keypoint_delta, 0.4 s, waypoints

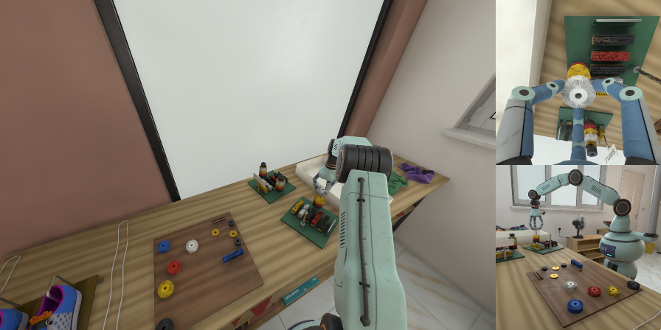R 399 615 637, 0 100 -1, -96 -1 -28, 47, tips 0 -32 146, 28 16 146, -27 16 146. Base. Camera 780, 0 58 81, 100 0 0

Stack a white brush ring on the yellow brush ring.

R499515499486501496515501505t500509497i489493496m511494496 B500500500
